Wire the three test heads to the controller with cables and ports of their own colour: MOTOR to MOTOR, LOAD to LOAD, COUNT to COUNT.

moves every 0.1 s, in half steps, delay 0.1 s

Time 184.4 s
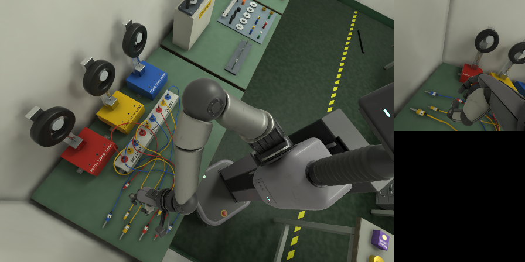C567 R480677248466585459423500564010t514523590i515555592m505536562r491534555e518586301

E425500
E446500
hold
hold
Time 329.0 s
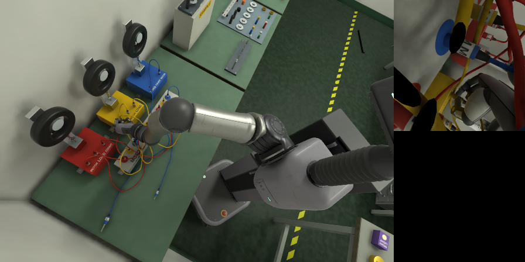C567 R450705338468547582406498465000t511530590i515546593m506538553r491537547e506612304

hold
hold
hold
hold
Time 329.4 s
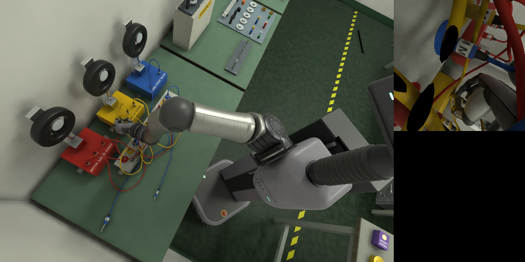C567 R450705338469548582406498465000t511530590i515546593m506538553r491537547e506611304

R504498500t506520486i506478482
R502496500t502508496i502491495
Rt500499500i500501500
R504492498t499498500i499502500
R506484490t499496500i499503500e504486502
R508472480t500496499i499504499
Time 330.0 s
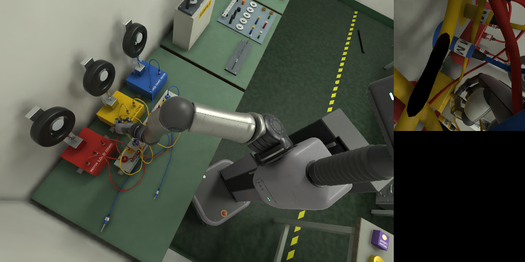C567 R450705338469548582406499465002t511529591i515548594m506538553r491537547e507611303

R510466476t501494500i499509498m500499504r500498503
R510468476t502496500i499506498m500498506r500499504
R508478482t503498501m500499506r500499504
Rm500500505r500499505
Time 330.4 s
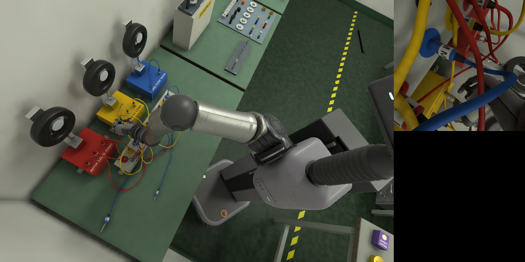C567 R451700335469548582406499465010t512523590i514555592m506537556r491535549e508606303

Rm500500504
Rr500499503
hold
hold
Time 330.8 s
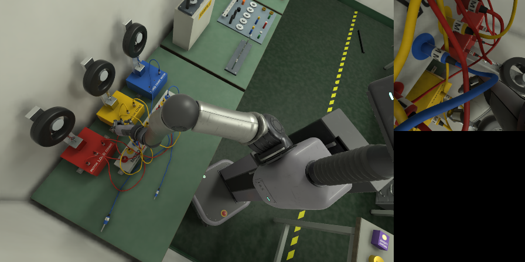C567 R452699334469548582406499465011t514523591i514556592m506536562r491534555e508605302

R504474494r500500501
R506446488
R510408476498500500500
R510386460494502500500
R511394426484508504500e556404477
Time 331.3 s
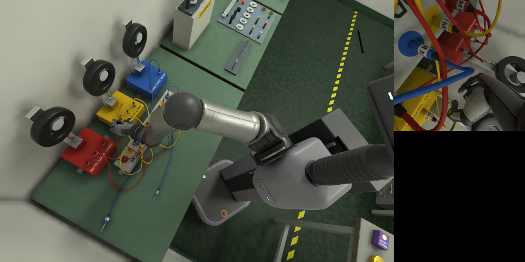C567 R452693333469548582406499465011t514523591i514556592m506536562r491534556e510599301

R507418394472514506500
R506448366462520506500
R504468354456522505500
R508484356452522505500
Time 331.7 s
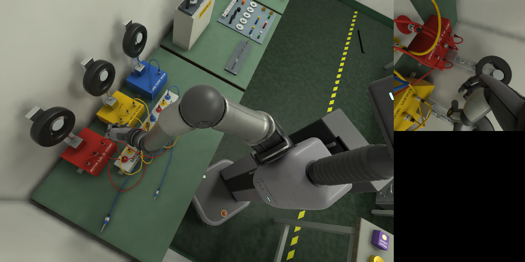C567 R453680319472557577405493471011t514523591i514556592m506536562r491534556e518587297

R516494366450522505500e512488482
R527502384450520505500
R537510400450518503500
R547516417448518503500
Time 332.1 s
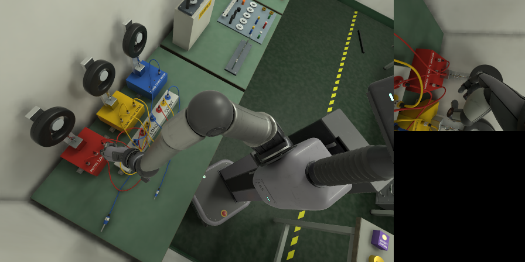C567 R455679298479575563402485485011t514523591i514556592m506536562r491534556e521584292

R553522429448516501500
R561526441446516501500
R567532449448514501500
R572536459446512499500
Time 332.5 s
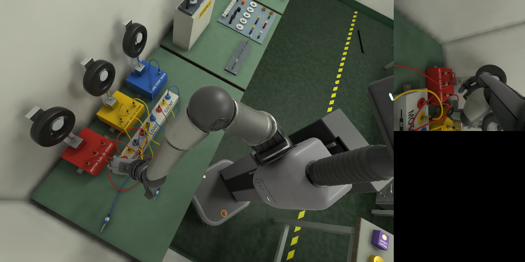C567 R462682285482589542402481499011t514523591i514556592m506536562r491534556e521583295

R576538465446512499500
R580540471446512499500
R582544475446512499500
R584546477446512499500e473550574
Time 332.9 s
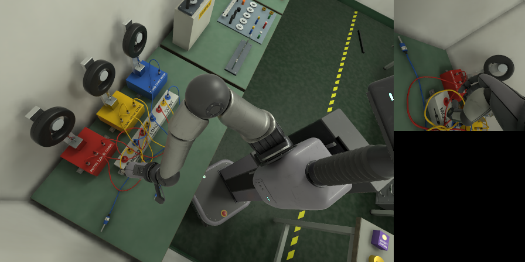C567 R474689278484597517402482511011t514523591i514556592m506536562r491534556e520585303

R582548477446510499500e471562574
R580548477446512499500e469574572
R576552477446512499500
R568562477446512499500
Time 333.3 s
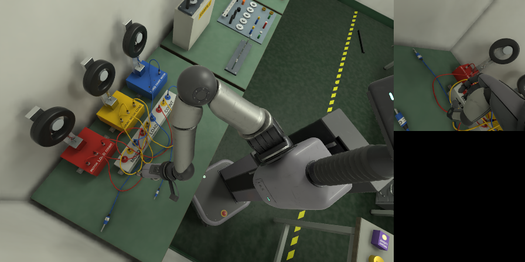C567 R486696274485598490403487521011t514523591i514556592m506536562r491534556e515593314

R558572479446512499500
R538582482450512499500
R520586486456512499500
R508574490468510500500
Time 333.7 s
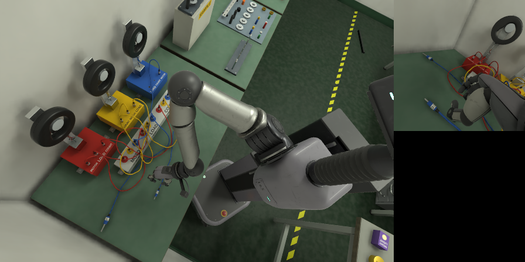C567 R495706270483592464405495530011t514523591i514556592m506536562r491534556e510609321

R504556492478508502500
R502532496
hold
hold
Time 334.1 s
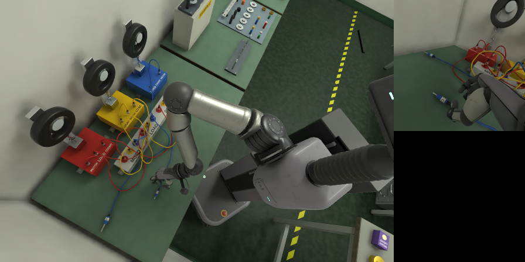C567 R496716269481585452406499535011t514523591i514556592m506536562r491534556e508621322

R502500498498500500500
hold
hold
hold
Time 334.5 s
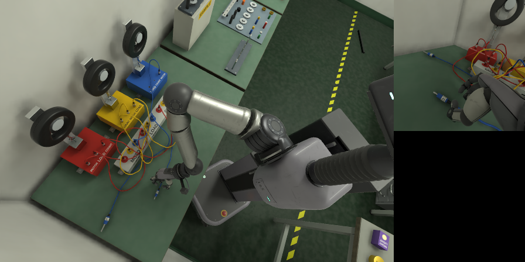C567 R496717268481585450406500535011t514523591i514556592m506536562r491534556e508622322

R492514486
R486528474500502500500
R482538466
R486540468
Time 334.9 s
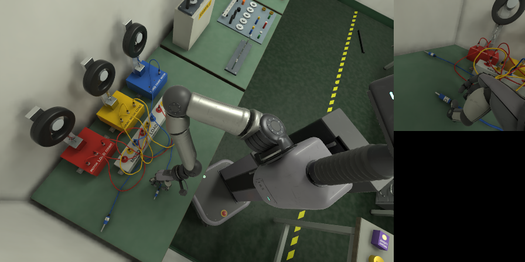C567 R495719266481585450407500536011t514523591i514556592m506536562r491534556e507623320

R490536476
R494530484
R498520490
hold
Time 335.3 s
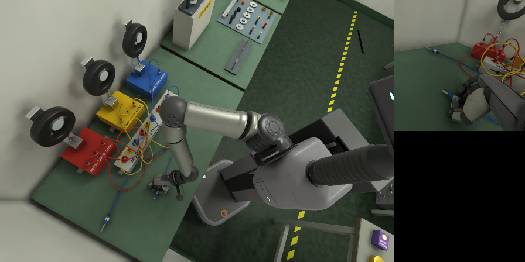C567 R493725263480585450407500536011t514523591i514556592m506536562r491534556e506628314

hold
hold
Ri500499500
hold
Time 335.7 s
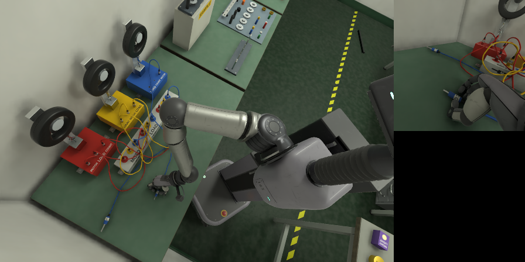C567 R493726262481584450407500536010t514523590i514556591m506536562r491534556e505629313

Rt500504500i500496500
R500500498i500495500
Rt500504500i501495500
Ri501495500
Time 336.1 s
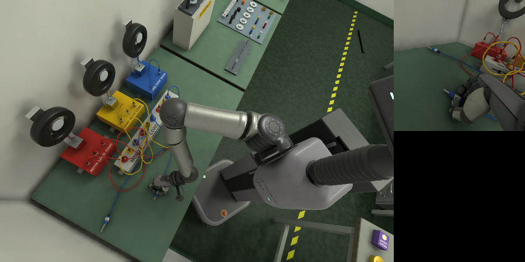C567 R493726262481585450407500536005t515526590i515552592m506536562r491534556e505629313

Rt500502500i501495500
Ri500495500
Rt500498500i500499500
Rt500503499i501496498r500500499
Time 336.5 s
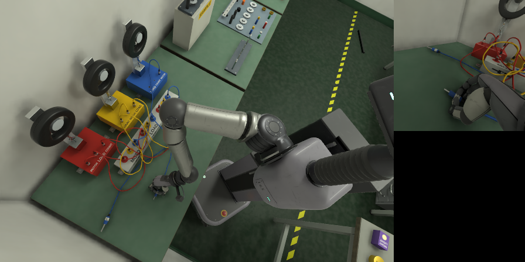C567 R493726262481585450407500536002t515527591i515547592m506536562r491534556e505629313

Rt500507497i501493496m500500498r500500497
Rt501510496i502491495m500500497
Rt500508497i501493497r500500498
Rt500505498i499495498m500500497r500500498
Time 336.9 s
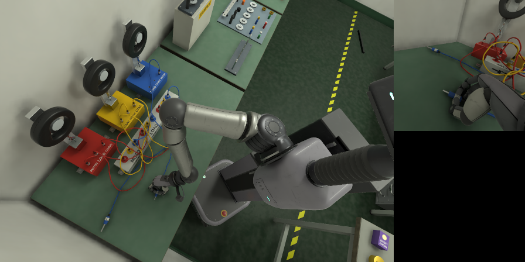C567 R493726262481585450407500536000t515528590i519545592m506536560r491534553e505629313

Rt500504499i498496498r500500498
Rt501505498i501495497m500500497r500500498
R502496500t501507497i501493496r500500498
R502478500502500498500t501508497m500500497r500501498
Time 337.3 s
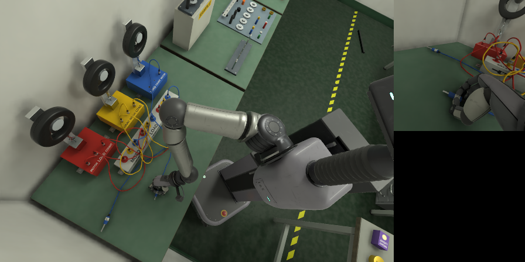C567 R493726262481585450407500536000t514528590i516545592m506536557r491534551e505629313

R502452502504500500500t501507497r500501498
R500420506512496500500t501504499i501496498r500501498
R498398514522492502500m500501499
R490378526534490506500
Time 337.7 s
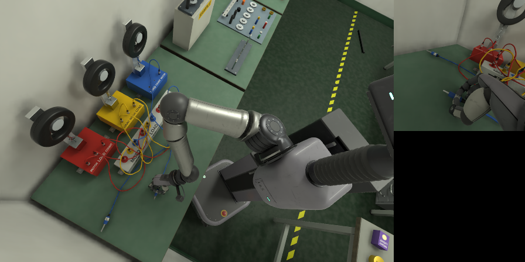C567 R492718263481586453406499535000t514528591i516546592m506536554r491535548e506624315

R478368538540490508500t501505498i501495498e544370535
R455370549542496512500t501506497i501494497r500501500e552376535
R435380559540502516500t501507497i501493496e556388533
R417392567536508518500t501508496m500501499r500501499
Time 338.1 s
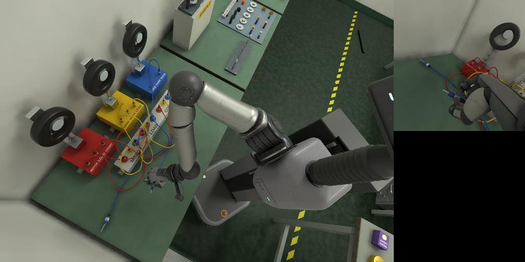C567 R488699270479593470405488530000t515528591i516545592m506537553r491536548e511605320

R407400573534510520500i502492495
R405412583534510522500t501509495i502491494
R409422595536506524500t501508496i500492495
R417438611540500524500
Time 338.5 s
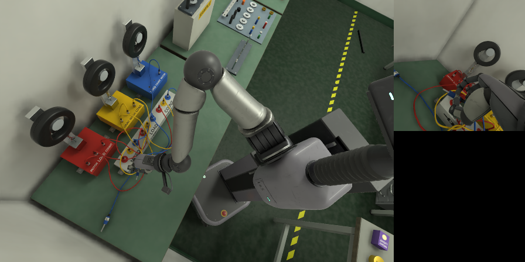C567 R474684282468594488409472530001t514529590i518545592m506538553r491537547e519591323

R427452623542494522500
R438470635544490521500t501509496i502491495e528484530
R448484641546486519500e522496534
R460494648548484515500
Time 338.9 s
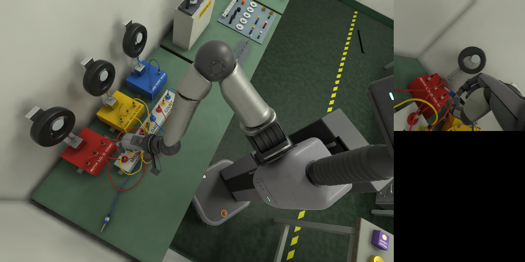C567 R462677301457590507412456520000t515529590i516545592m506538553r491537547e525586326

R466498650550484511500
R476498648552488505500
R486500644552492501500
R500498640552494495500
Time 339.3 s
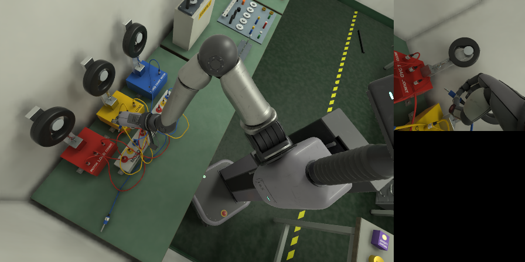C567 R456677325451583526414449500000t515529590i516545592m506538553r491537547e527586330

R516498638552494491500
R532494636552492487500t501508496i502492495e496490474
R546492635552488485500t500505498i501495497
R558490633550486483500t500504498i500496497
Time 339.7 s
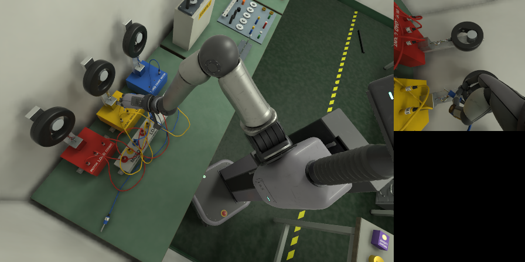C567 R458677348453575546412456483001t515529590i517545592m506538553r491537547e528585329

R566490631548484481500m500499501r500499501
R574490631546482479500e490504492
R579488629544480479500e486512496
R581488629544480479500e484518504
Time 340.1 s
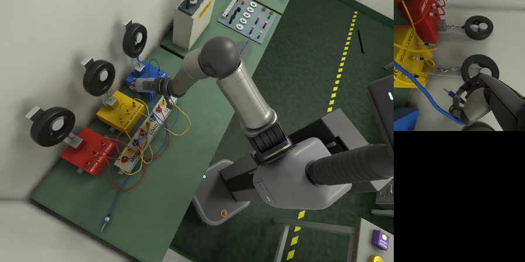C567 R468675369455566560411471465000t515528590i516546592m506537553r491536547e528584327

R579488625544480479500e488526520
R563492617542482482500e490534530
R543494603538484488500
R523498578530488494500
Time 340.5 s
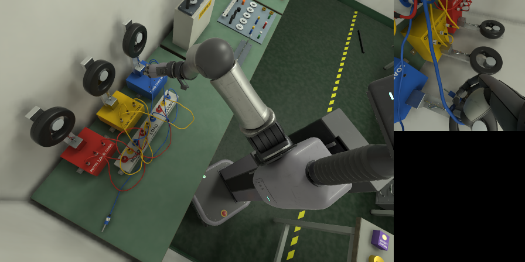C567 R479673388455556570413490451000t515528590i516546592m506537553r491536548e525587329

R509498554522492498500
R504500530514496500500
hold
hold
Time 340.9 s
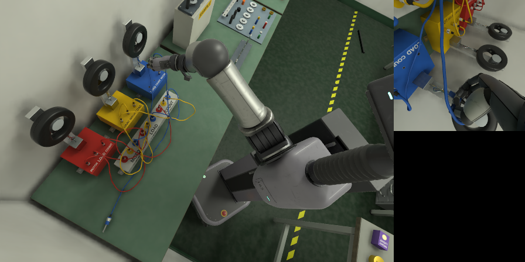C567 R481673397452548573415497447000t515528590i516546592m506537553r491536548e524592333

hold
hold
hold
hold
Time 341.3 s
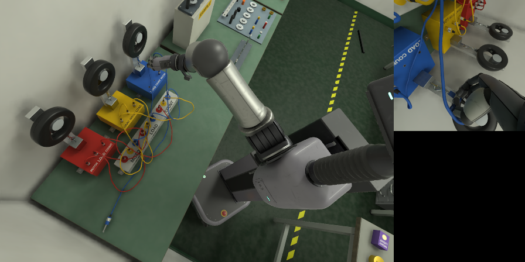C567 R481673398452547574415497447000t515528590i516546592m506537553r491536548e524592333

hold
hold
hold
R500520496504500500500
R500542496506500502500
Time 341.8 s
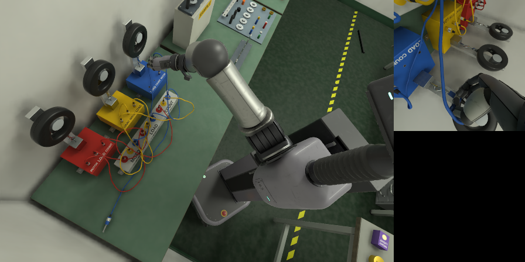C567 R481673398452547574415497447000t515528590i516546592m506537553r491536548e524592333

R500566496510500504500
R500578496512498504500
R500584496514498504500
R500584496514500504500e505566552
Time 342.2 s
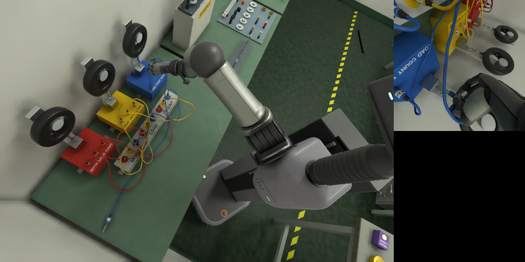C567 R481681397451543576416499446000t515528590i516546592m506537553r491536548e523598337

R500576496510500504500
R500564496
R502550496504500502500
R502538496
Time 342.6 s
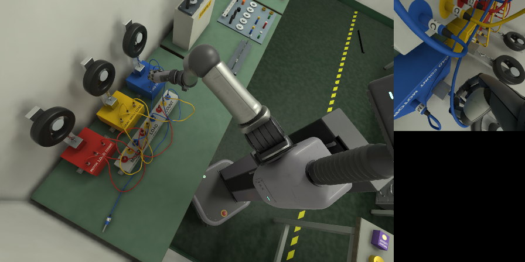C567 R480694397450538578416500446000t514528590i516545592m506537553r491536548e524607345

R502524498
R500512498
hold
hold
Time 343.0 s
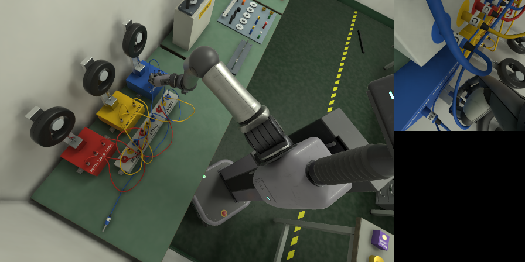C567 R480699397450537578416500446000t514528590i516545592m506537553r491536548e525612347

hold
R500502498
R500508500
R500512500
R500512500
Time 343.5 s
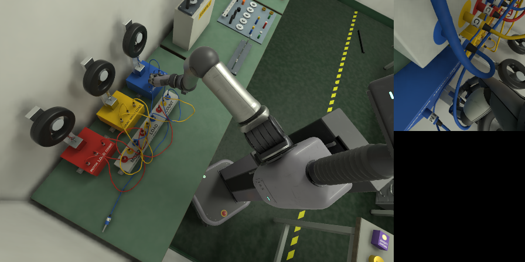C567 R480699397450537578416500446000t514528590i516545592m506537553r491536548e525612348

hold
hold
hold
hold
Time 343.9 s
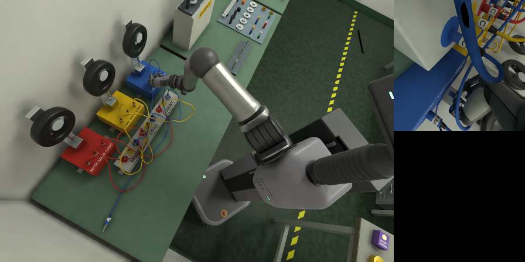C567 R480701397450537578416500446000t514528590i516546592m506537553r491536548e525613349

R504508500490500494500t501508497i501492496m500500501r500500501
R506516500484500490500t502512494i503488493
R506522500484500490500t502514493i503487491
R506526500t503516491i504484489m500501499r500500499
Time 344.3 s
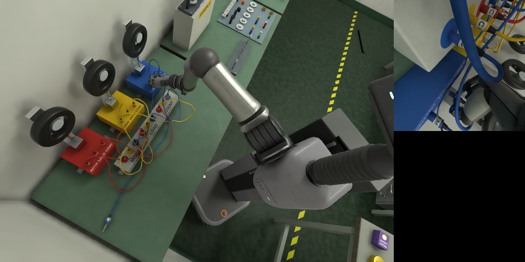C567 R480702397451540577416500446000t514529590i515545592m506537554r491536548e525613349

R506528502t503519489i504482486
R506530502t504521487i505480483r500501499
R506528502t506523485i506478480
R506518500t507525482i507476477
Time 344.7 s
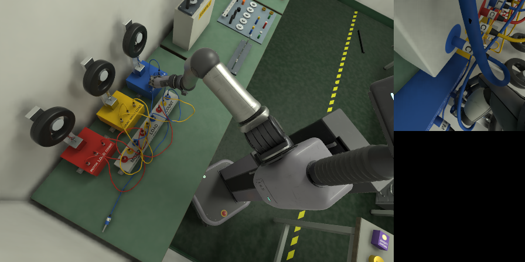C567 R480705397451544575416499446000t512530590i515546593m506538553r491536547e526615350

R504510500t507525481i507475476
R504502500
R504500498
hold
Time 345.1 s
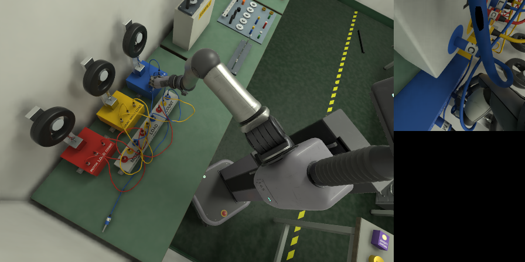C567 R481705397451545575416499446000t511530590i515546593m506538553r491537547e526615350

R502500498
hold
hold
R502498500t504514491i504485489
Rt500500499i500499500
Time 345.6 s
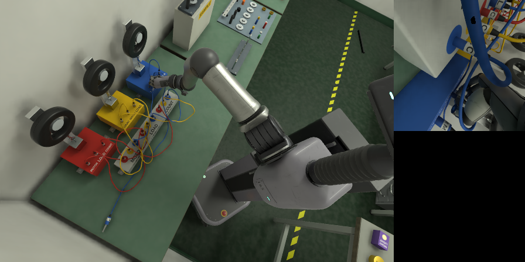C567 R481705397452545575416500446000t511530590i515546593m506538553r491537547e526615349

R502496500t500498500i500501500
R504494498t500497500i500503500
R508484490t500496500i500504499
R512474482t500493500i499509499m500499502r500499502
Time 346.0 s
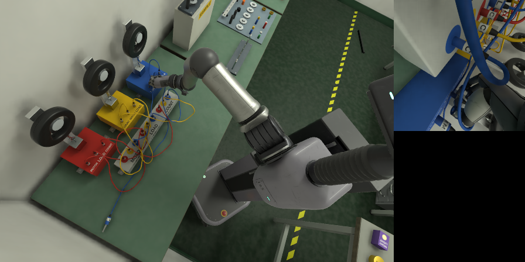C567 R481705397452545575416500446003t512528590i515549593m506538553r491537547e526614349

R514468476t502496501i499508499m500499505r500498505
R514468476i499504499m500499506r500498506
Rt502500500m499500506r500499505
Ri500499500
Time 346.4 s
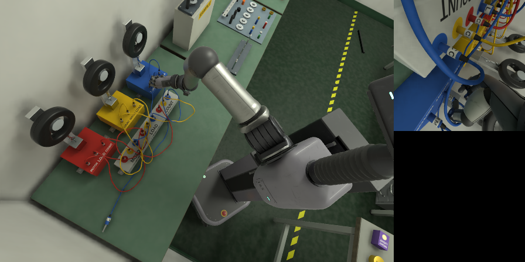C567 R483700394452545575416500446011t513523591i514556592m506537559r491534553e524610346

R502494496i500499500m500500503r500500502
hold
Rm500500501
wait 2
R504474494t500498500i500502499e500480490
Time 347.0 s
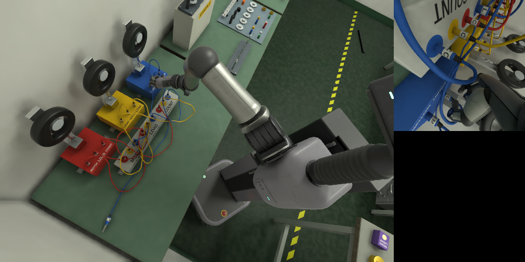C567 R483699394452545575416500446010t514523590i514556592m505537562r491534555e524609345

R506448488e498458476
R510410478498500500500i500502500
R512388464494502500500
R503396434482504498500
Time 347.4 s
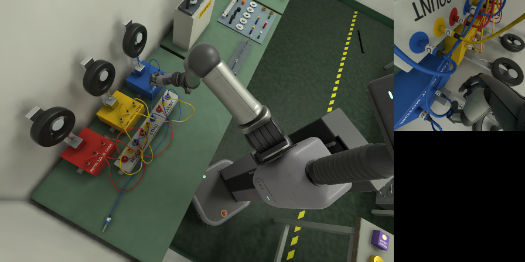C567 R484691392452546575416500446013t514522590i514558591m505537562r491534555e523604342

R489418402470508496500
R477448378458510494500
R470470366452510493500e529424436
R468482362450510493500e533436450
